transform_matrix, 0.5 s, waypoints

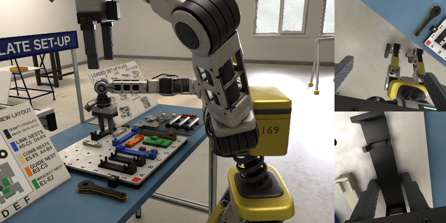R 525 -398 897, 0 0 -100, 92 -40 0, 38. L 334 226 1313, 0 0 -100, 0 -100 0, 110. Base. Camera 150 864 1403, 7 -95 -31, -100 -6 -4
right matrix: 0.402 0.916 -0.001 0.525 0.916 -0.402 -0.004 -0.398 -0.004 0.001 -1.000 0.897; gripper: 0.038
left matrix: 1.000 -0.001 0.000 0.334 -0.001 -1.000 -0.001 0.226 0.000 0.001 -1.000 1.313; gripper: 0.110
base: 0.000 0.000 0.000

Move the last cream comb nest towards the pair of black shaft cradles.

right matrix: 0.288 0.958 0.000 0.528 0.958 -0.288 -0.003 -0.388 -0.003 0.001 -1.000 0.935
